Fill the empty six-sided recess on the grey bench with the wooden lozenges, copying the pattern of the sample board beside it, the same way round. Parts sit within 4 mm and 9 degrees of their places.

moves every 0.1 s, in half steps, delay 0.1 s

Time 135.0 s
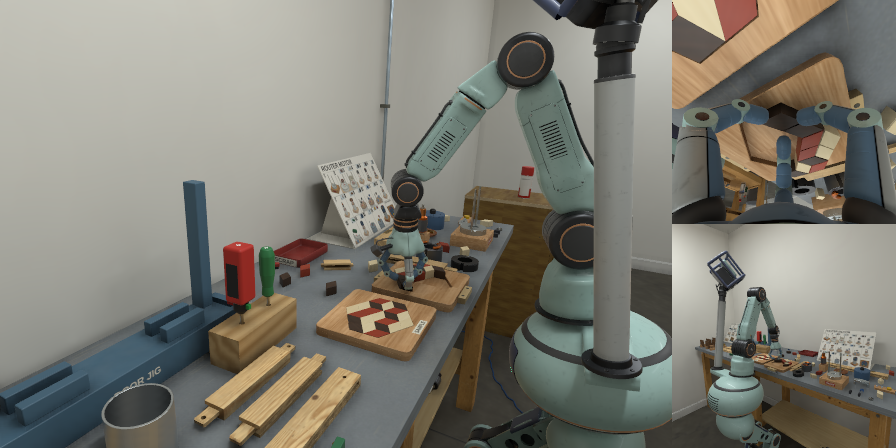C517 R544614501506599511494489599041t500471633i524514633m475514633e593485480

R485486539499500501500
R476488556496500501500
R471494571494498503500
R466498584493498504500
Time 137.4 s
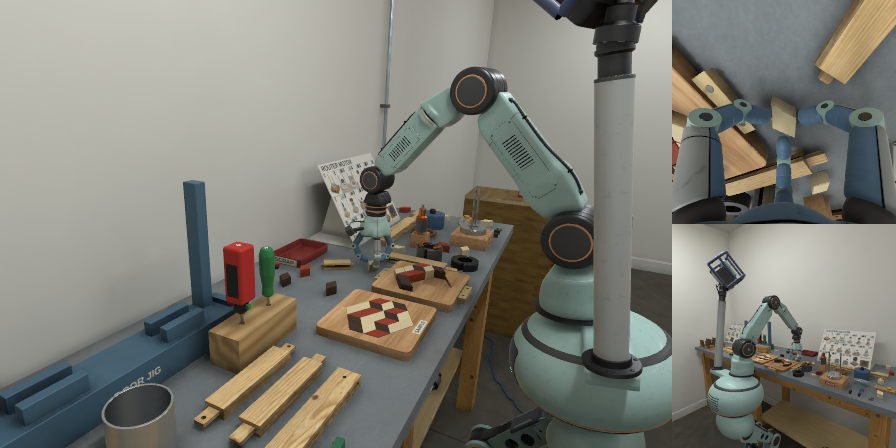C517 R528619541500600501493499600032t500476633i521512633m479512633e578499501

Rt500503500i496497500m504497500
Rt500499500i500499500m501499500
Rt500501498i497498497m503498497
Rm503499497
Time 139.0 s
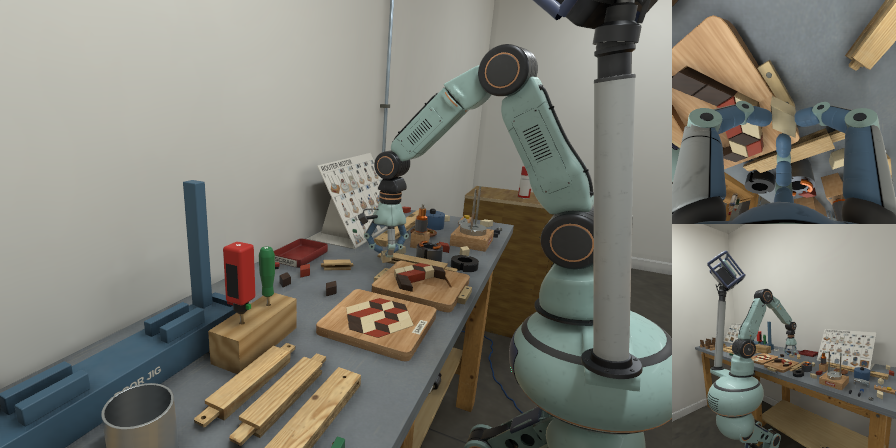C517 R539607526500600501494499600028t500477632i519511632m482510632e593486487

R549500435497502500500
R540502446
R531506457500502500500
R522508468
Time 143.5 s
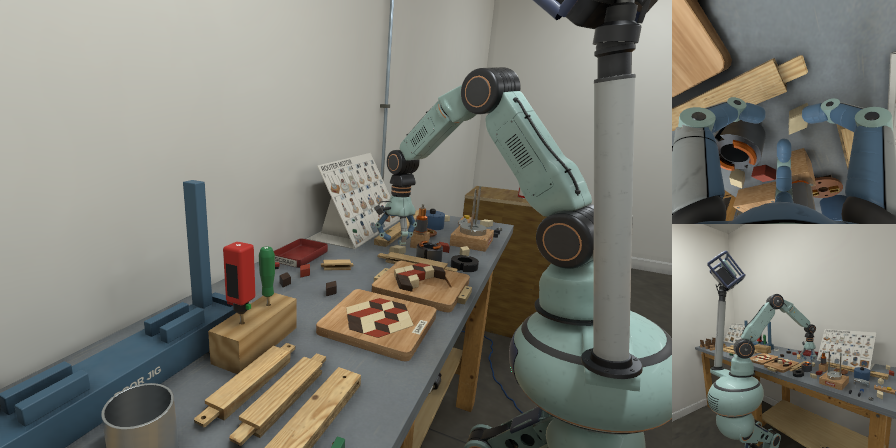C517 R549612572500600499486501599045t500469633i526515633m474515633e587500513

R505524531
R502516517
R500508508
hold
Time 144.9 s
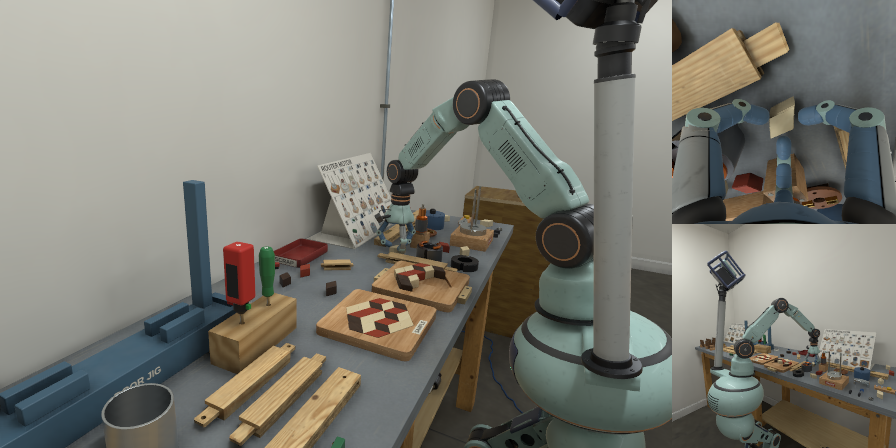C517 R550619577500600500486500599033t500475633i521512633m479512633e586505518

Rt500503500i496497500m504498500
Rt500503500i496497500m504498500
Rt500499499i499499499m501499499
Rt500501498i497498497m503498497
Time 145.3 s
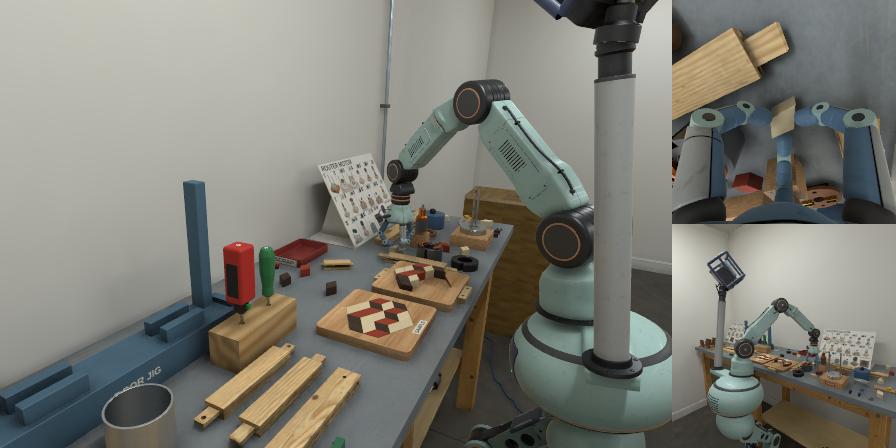C517 R550619577500600500486500599027t500477633i518511633m482511633e586505518

hold
R500498500t500503499i497498498m503498498
R500488500i497498499m502498499
R499476499
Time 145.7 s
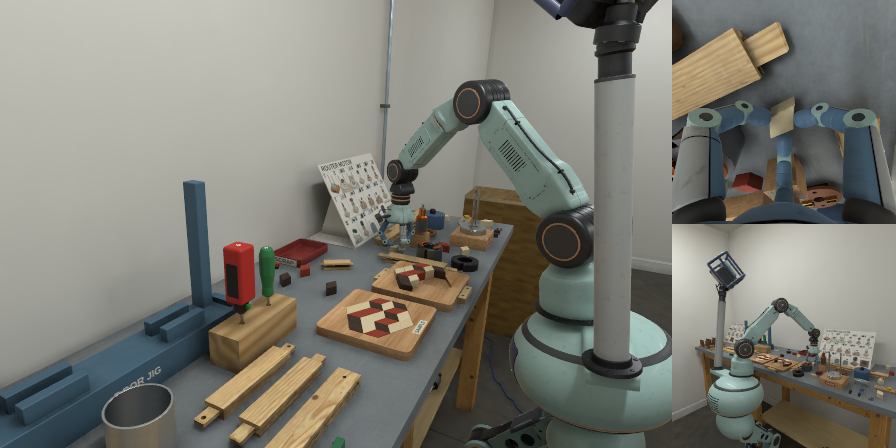C517 R550618577500600500486500599027t500476632i517510632m483510632e586504517

R500464492500496500500m502497499
R502458482500492500500
R505458465500486500500
R506466448499478499500
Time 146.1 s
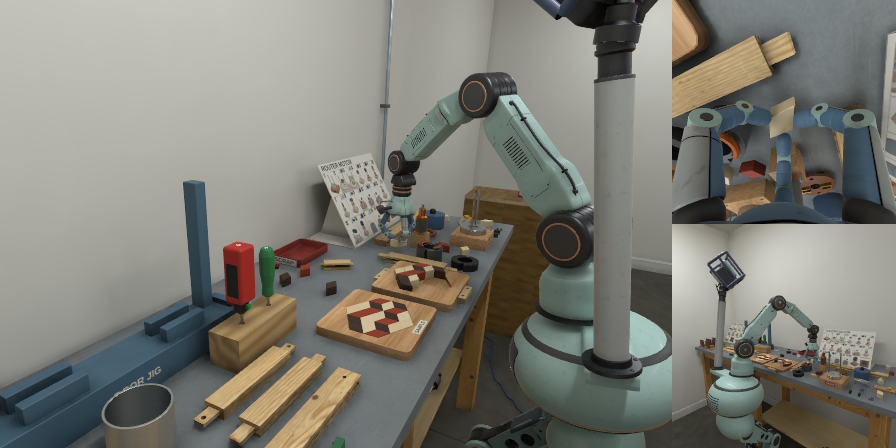C517 R550610573500600500480500598027t500476633i517511632m482510632e589499512

R508474427499468499500
R508484410499462501500
R512492401499458501500i498497499
R512498401500458500500
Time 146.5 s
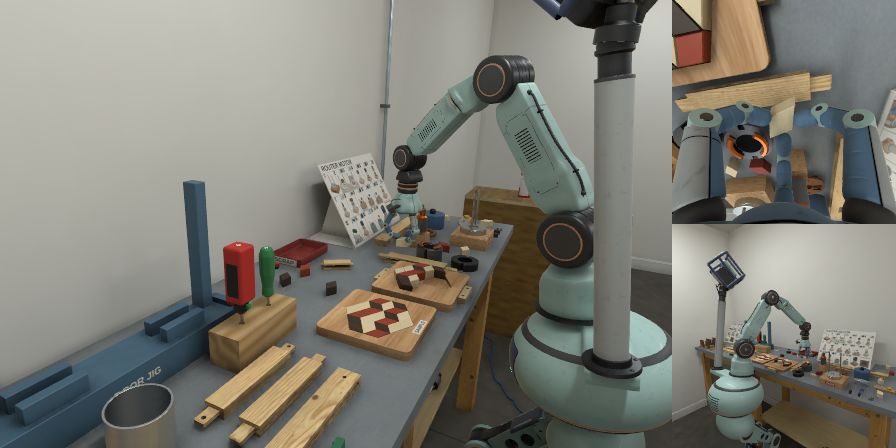C517 R552606555499600501455499589027t500476633i517511633m482510632e593490499

R511498404500458500500
R511498404499458499500
R511500404499458499500
R510500406499460501500
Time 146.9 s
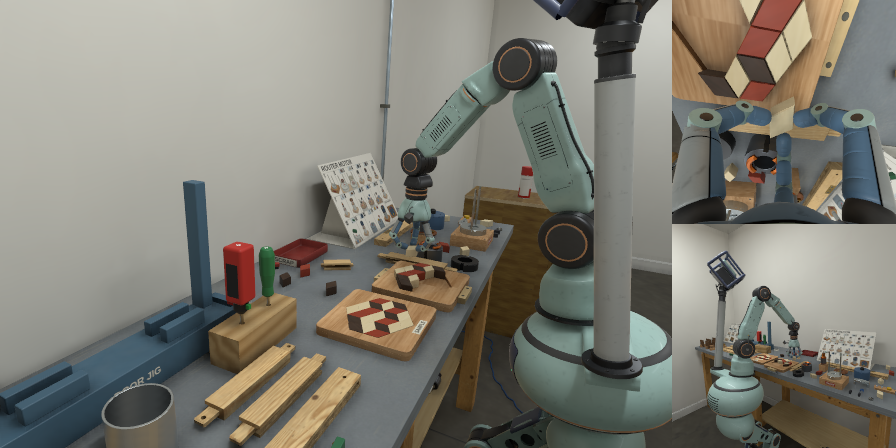C517 R555606534500600501429499570027t500476633i517510633m483510632e599484488

R510500414499464501500
R508504427499468499500
R506508442499474499500
R504510458499482501500
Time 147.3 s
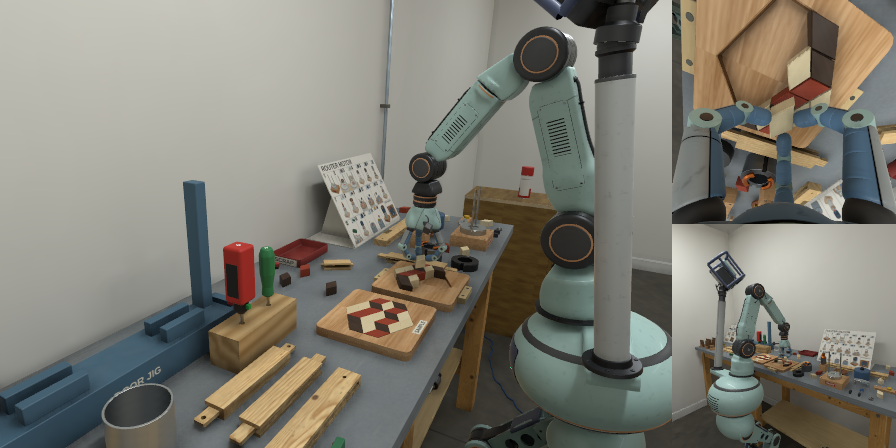C517 R557607517499600502414499551027t500476633i517510633m483510632e604481480

R504510472499490501500
R502510484
R502508493499498499500
R500506497
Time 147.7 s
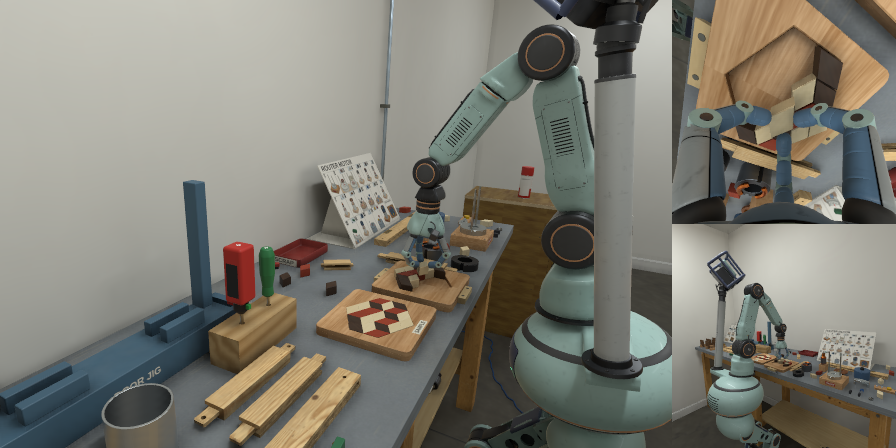C517 R557609513499600501411499546027t500476633i517510633m483510632e604481480

hold
hold
hold
R500500500499500499500
R501504501497500497500
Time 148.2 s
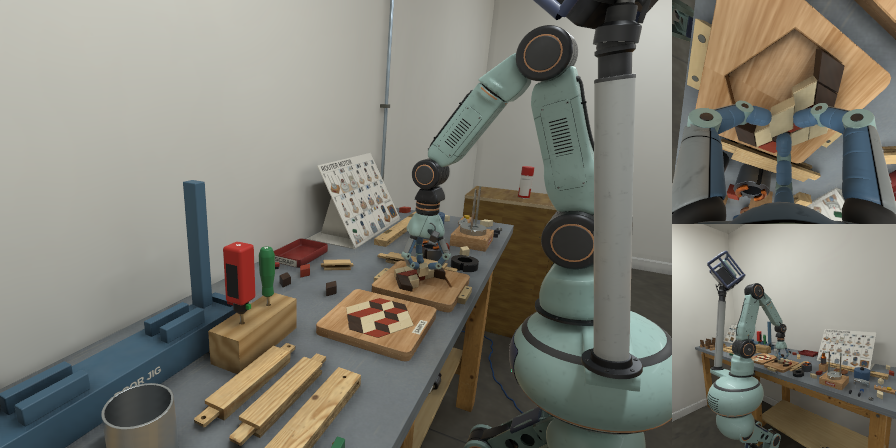C517 R557609513500600500411500546027t500476633i517510633m483510632e604481480

R501506501496498496500
R500508500
R500512500
R500512500
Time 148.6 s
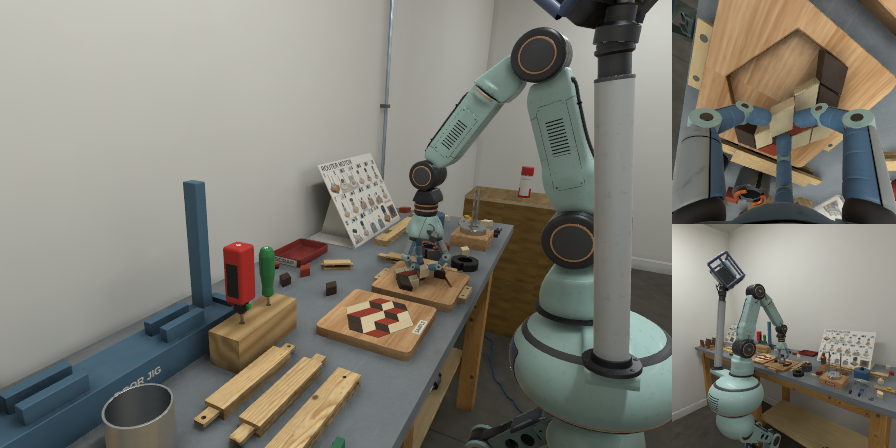C517 R557611513502600499411502545027t500476633i517510633m483510632e601482482

R500512500
R500512500
R500510500
R500510500
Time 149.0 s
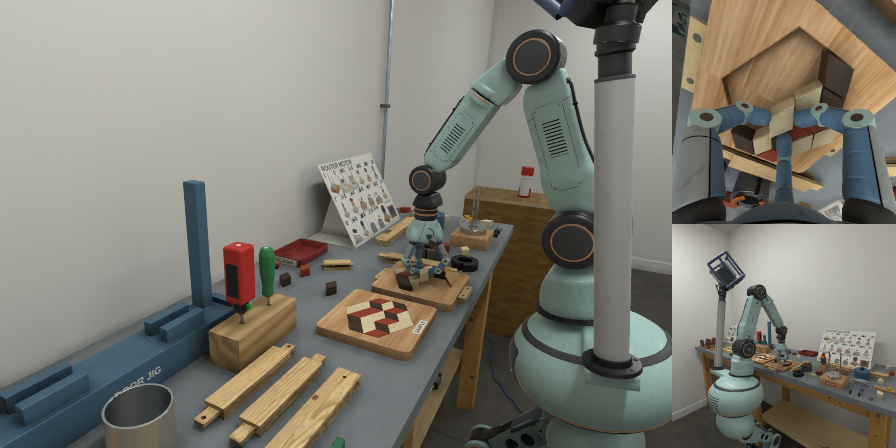C517 R557614513502600499411502545027t500476633i517510633m483510632e600483483

R500510500
hold
hold
hold
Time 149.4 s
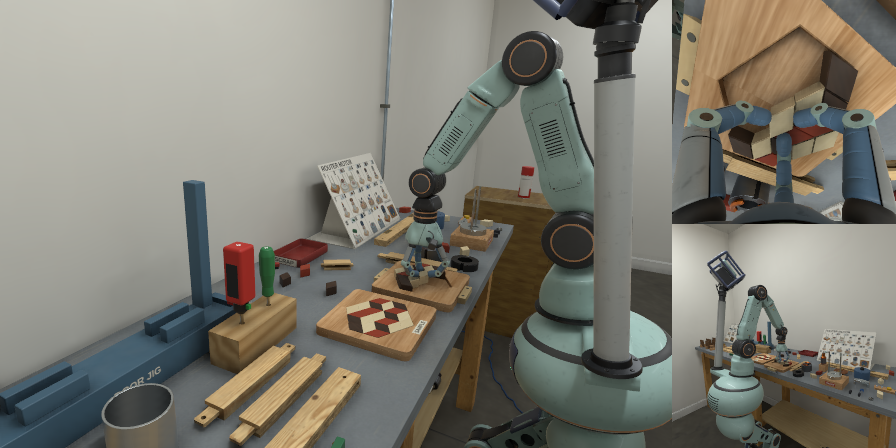C517 R557615513502600499411502545027t500476633i517510633m483510632e599483484

R499502501t500502499i499498499m501498499
Rt500501500i500499500m500499500
Rt500498500i502501500m498501500
Rt500496500i504502500m496502500
R500496500t500492500i510506500m492505500
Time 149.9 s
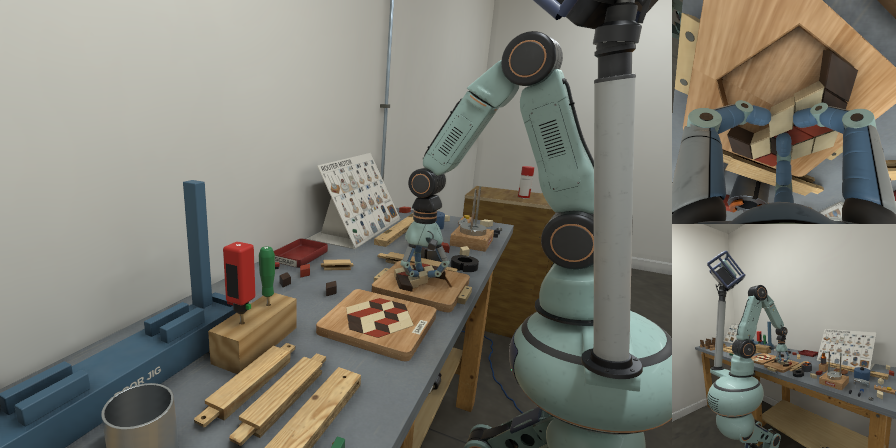C517 R557615513502600499411502545028t500475633i518510633m482510632e598484484

R501488501t500495500i510506500
R508480509i506503500m495503500
R516472520i502501500
R530470538500498500500m499501500
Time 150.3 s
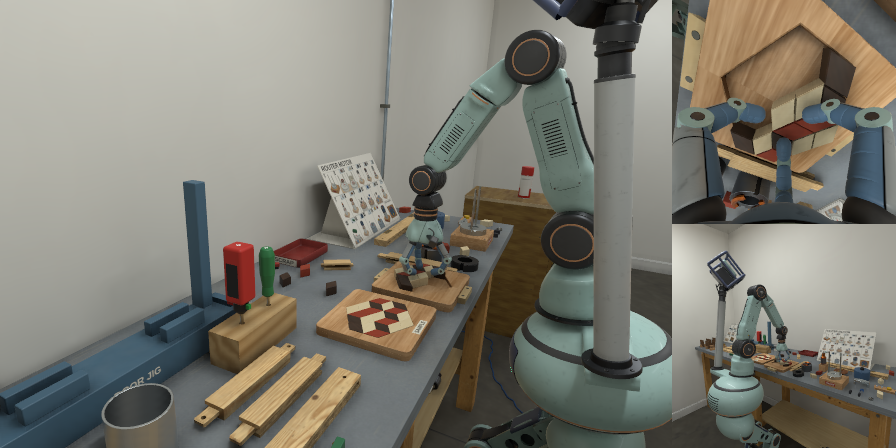C517 R558612515501600499411502545045t500469633i527516633m474515632e602482482

R545470554500494500500
R555472567500484500500
R561476577500472500500
R564484580501462499500
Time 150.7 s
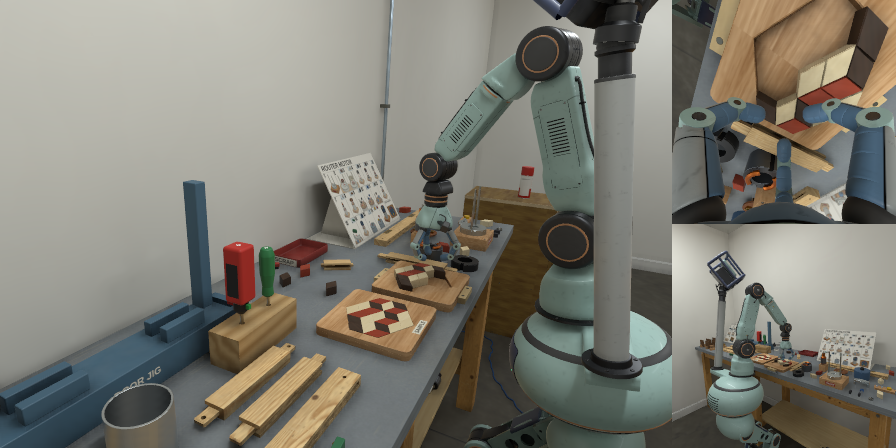C517 R569606527501600498407501537046t500469633i527516633m474515633e607481482

R565490581501456499500
R565496584500450497500
R567500586501446499500
R564508585501446499500
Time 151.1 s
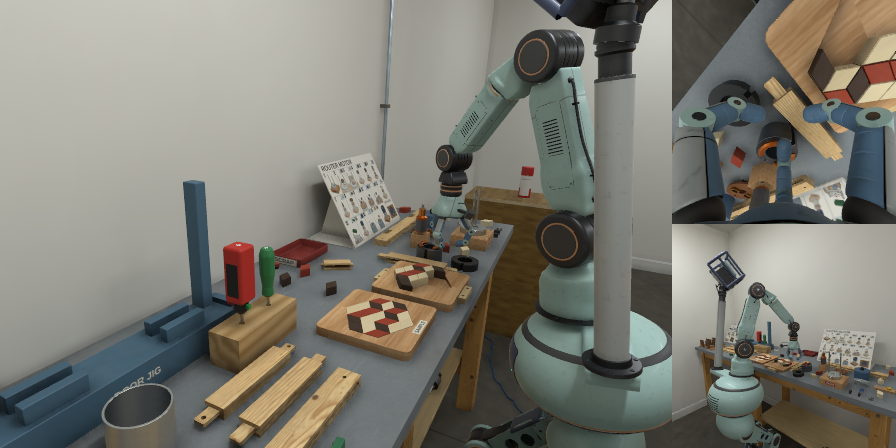C517 R583604545501600498400501504046t500469633i527516633m474515633e607482489

R562514584501448499500
R560522584501452501500
R560530584501456501500
R550536574503464500500
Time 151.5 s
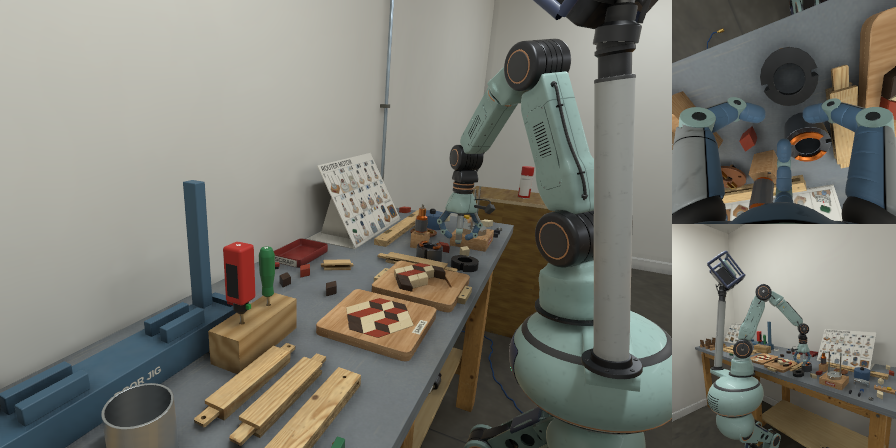C517 R596607563500600499406499467046t500469633i527516633m474515633e607487503

R539538559503472500500
R526534542501484499500
R516530529501492499500
R508520517
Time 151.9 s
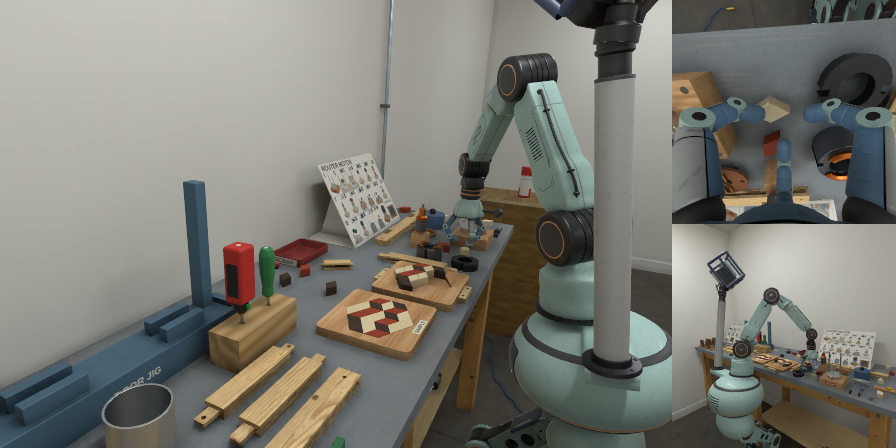C517 R604615575500600499413500451046t500469633i527516633m474515633e608492514

R504510510
R503504503
hold
R500502500
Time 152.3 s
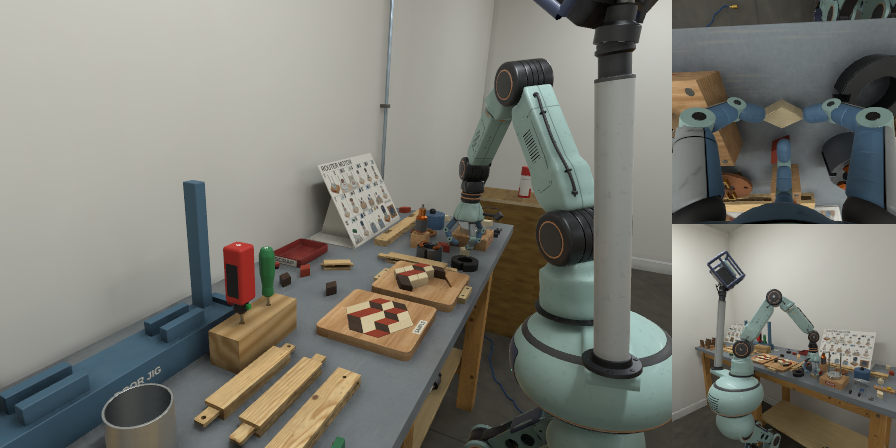C517 R604616577500600500413500451046t500469633i527516633m474515633e608493515

hold
hold
hold
R500510500500498500500t500503500i496497500m504497500
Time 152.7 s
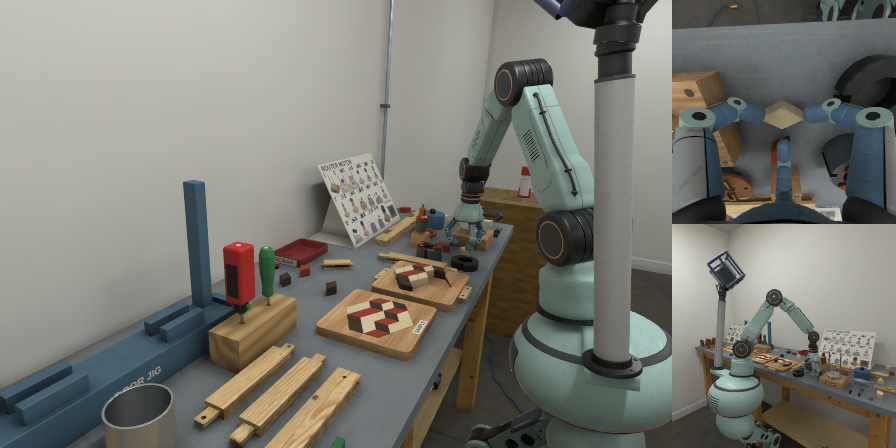C517 R604617577500600500413500451046t500469633i527516633m474515633e608493515

R501518501
R501514501t500505500i496497500m504498500
Rt500506500i495498500m504498500
Ri495498500m504498500
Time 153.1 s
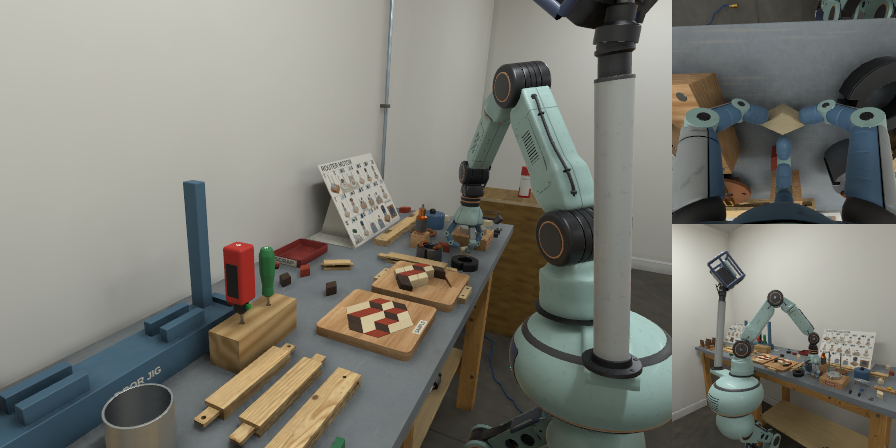C517 R605619577500600500414500450034t500475633i522512633m478512633e608495517

R500500500t500504500i495498500m504498500
Rt500503500i496497500m504498500
Rt500498500i496497500m500499500
Rt500500499i498499499m502499499
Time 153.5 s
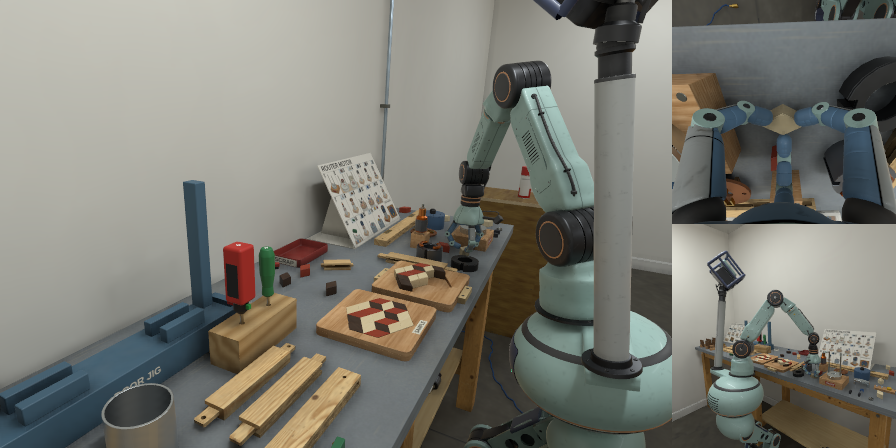C517 R605619577500600500414500450028t500477633i518510633m481511633e608495517

Rt500502498i497499497m504498497
Rm504498498
Rt500502499i497499498
R497496497
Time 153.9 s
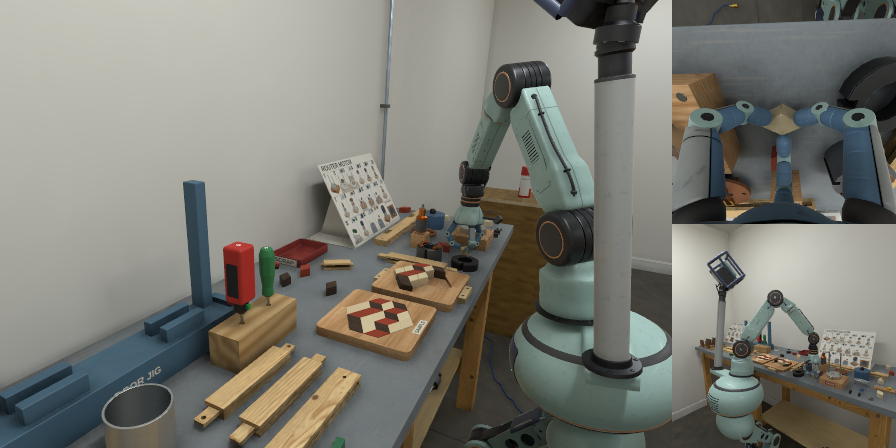C517 R605619577500600500414500450028t500477633i518510632m481511633e608495517

R495488494
R490480490
R486472485
R481458477
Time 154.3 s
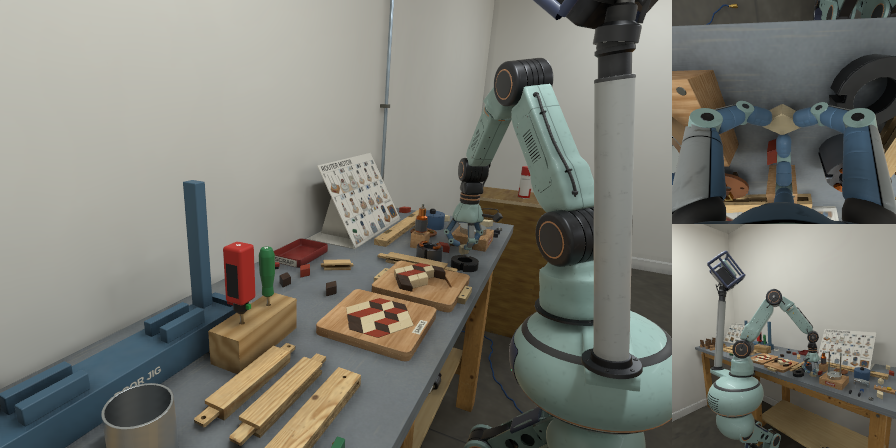C517 R603615575500600500414500450028t500477633i518510632m481511633e607492513

R473446462
R462446439
R453454421
R448464412499500501500
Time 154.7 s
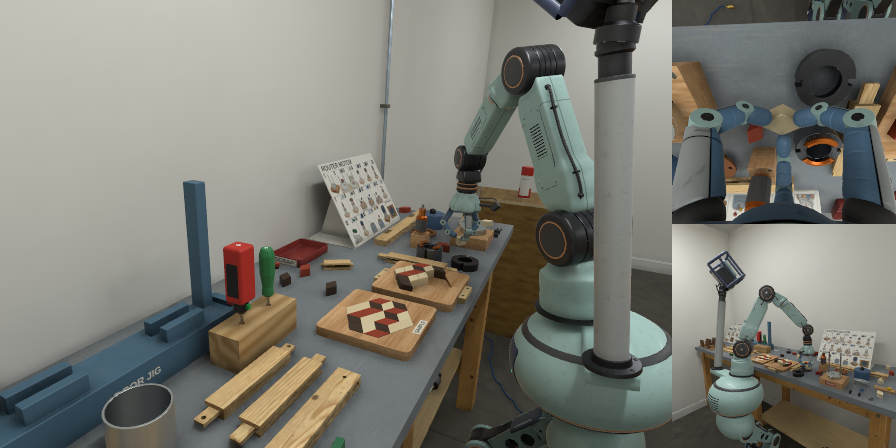C517 R595604563500600501413500450028t500477633i518510632m481511633e607485498

R442474409
R441484410
R438488410
R436494409499496501500
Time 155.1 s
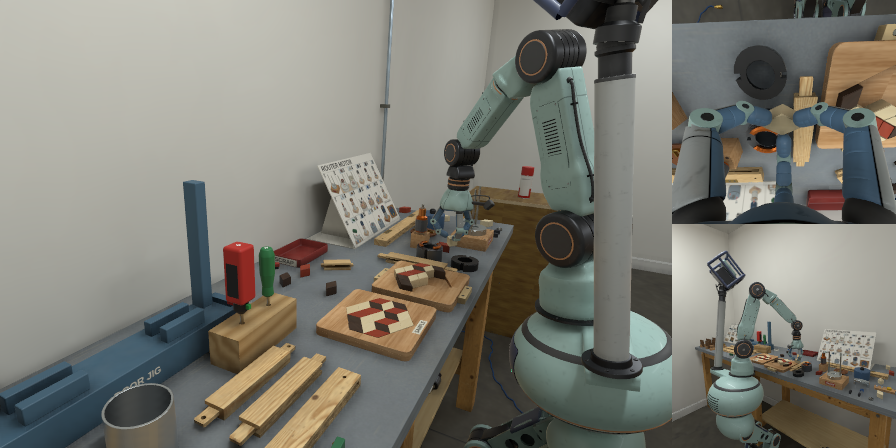C517 R582600543500600501413500450028t500477633i518510632m481511633e609481483

R436500409499494501500
R435504410497494503500
R435510410497496503500
R434516409i498500499m504498497
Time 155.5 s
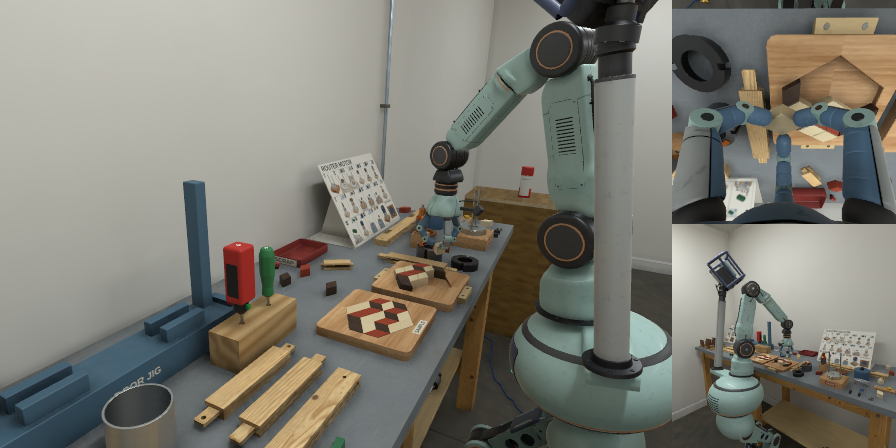C517 R567601521500600500415500447028t500477633i518510632m481511633e611479476

R436520412
R443524422
R451526433
R463524449
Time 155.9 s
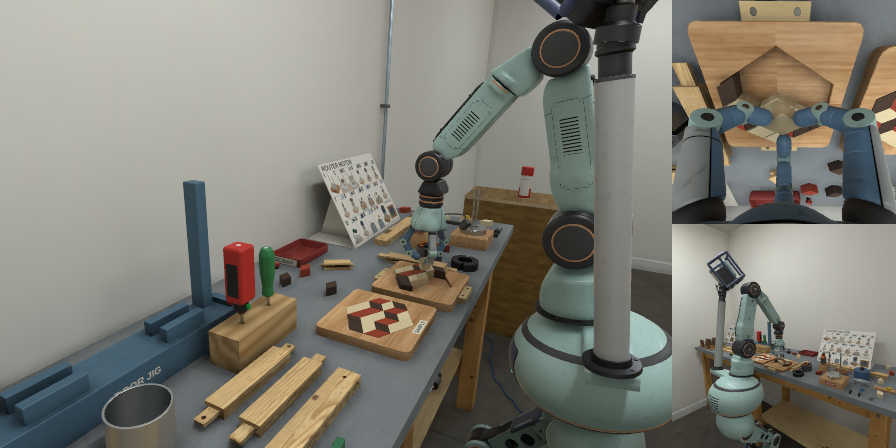C517 R556605506500600500415500447028t500477633i518510632m481511632e608480476

R474520464
R484516477
R491510487
R496506493
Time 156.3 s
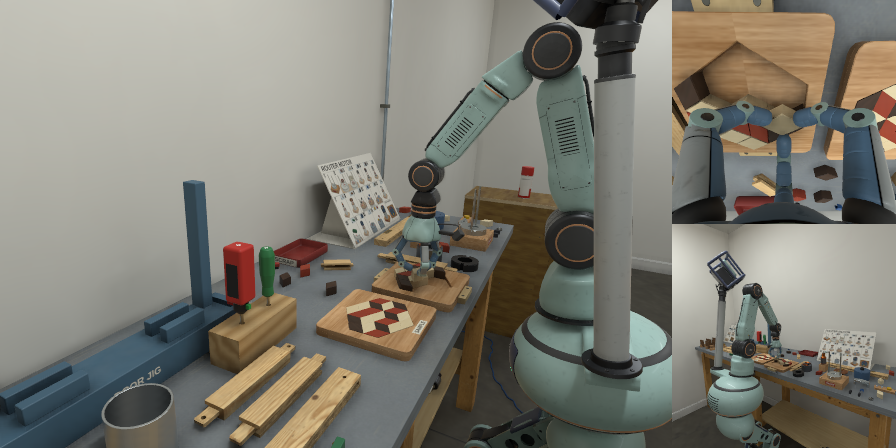C517 R552609500499600500415499447028t500477633i518510632m481511632e604481477

hold
hold
hold
R500502500500498500500
R499506499501498499500
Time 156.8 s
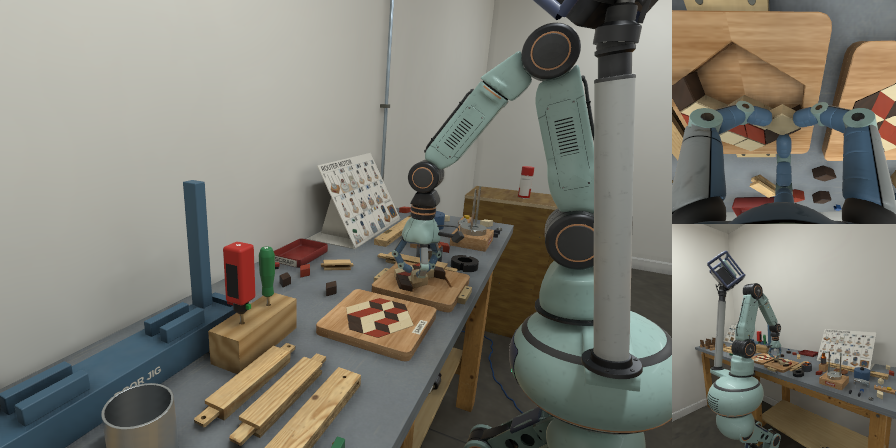C517 R552609500499600499416499447028t500477633i518510632m481511632e604481478

R500508497503498497500
R501510499
R500510500
R500510500
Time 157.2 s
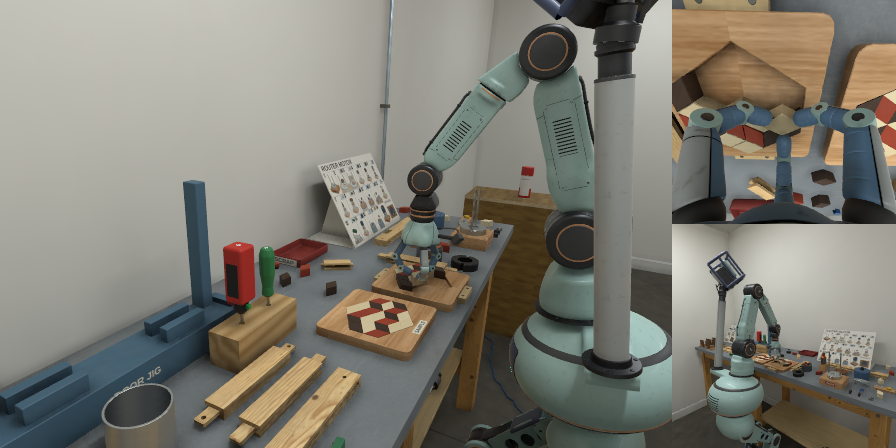C517 R552611500500600501416501445028t500477633i518510632m481511632e602481478

R500510500
R500512500
R500512500
R499510501500502500500
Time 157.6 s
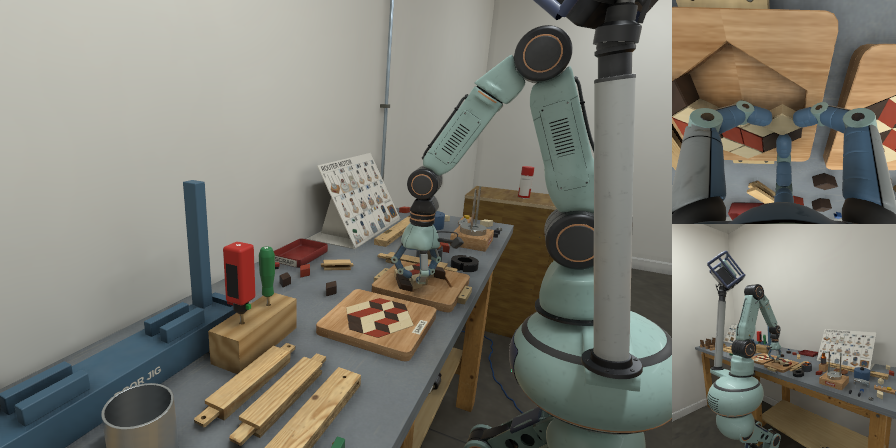C517 R552614500500600501416501445028t500477633i518510632m481511632e600482479

R496510501
hold
hold
R500500500
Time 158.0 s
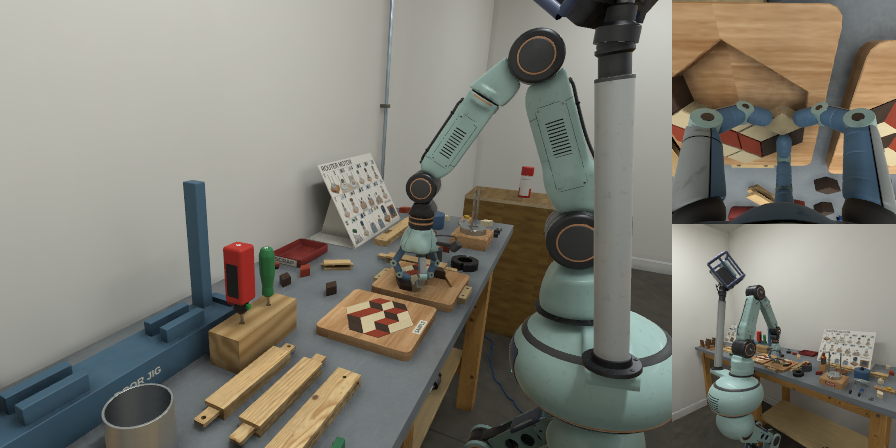C517 R551615500500600501416501446028t500477633i518510632m481511632e599483480

hold
Ri498500500
R500502500t500501499i499500500m502499499
Rt500499500i501500500m499500500
Rt500497500i502501500m497501500
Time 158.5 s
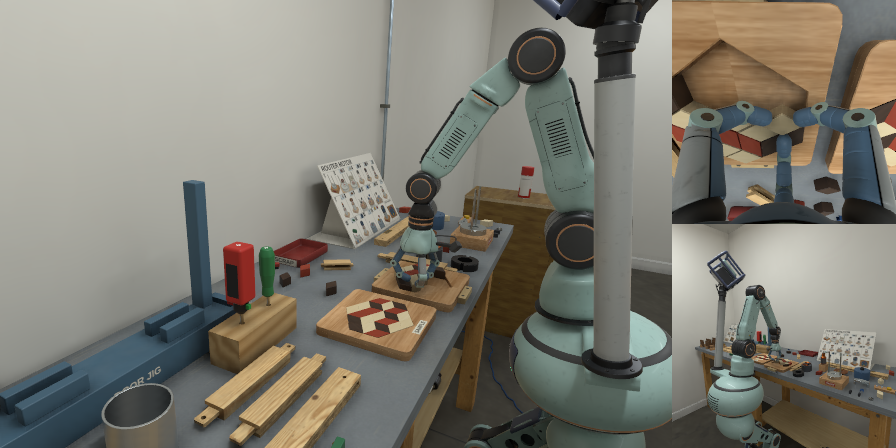C517 R551615500500600501416501446028t500477632i518510633m481511632e598483480

Rt500495500i504503499m495502500
R500498500t500493500i508505500m494504500
R500492500t500495500
R491486503t500498500
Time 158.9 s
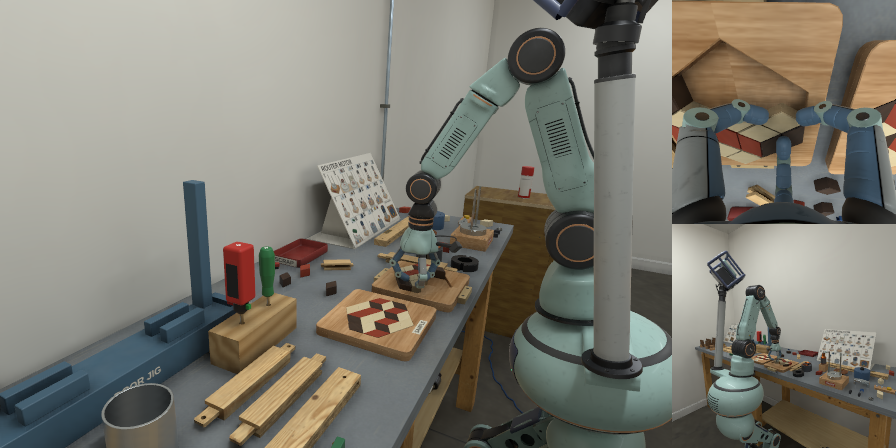C517 R551615500500600501416501446040t500471633i523513632m476514632e599483480

R481480506
R466482513
R448486521
R428490529500498500500
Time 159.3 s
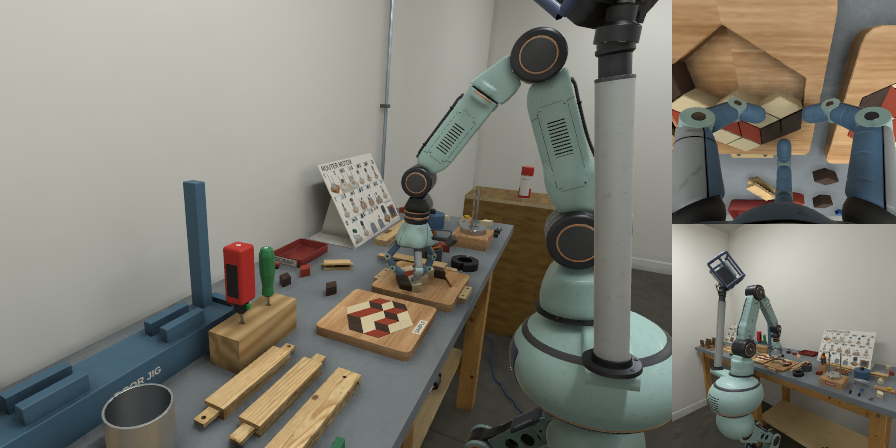C517 R546611502500600501416501446044t500470633i526515633m474515632e597483480

R414494534
R408498537500498500500
R407500535499496501500
R407502535500496503500
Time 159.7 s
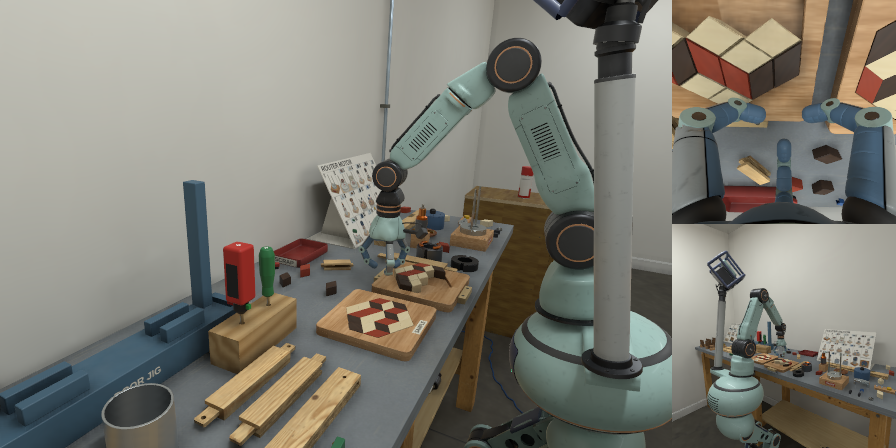C517 R527610509501600500417501445044t500470633i526515633m474515632e584490485

R407502538
R407502538501498501500
R408502537
R407500535500496503500
